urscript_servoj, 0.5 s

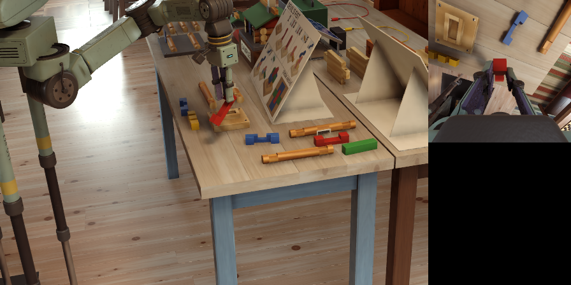R joints -55 108 74 99 72 101 92, 714 25 159, 5 2 -100, 64 -77 2, 23. Torso joints 559. Base. Camera 969 -1643 852, -16 88 -45, 99 14 -7
servoj([-0.9673, 1.8807, 1.2905, 1.7318, 1.2586, 1.7664, 1.6087])
rq_move(207)
set_torso([0.559])
set_base([0.000, 0.000, 0.0000])

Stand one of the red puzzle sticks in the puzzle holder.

servoj([-1.4074, 1.8247, 1.2144, 2.2349, 1.7604, 1.4976, 1.8451])
rq_move(222)
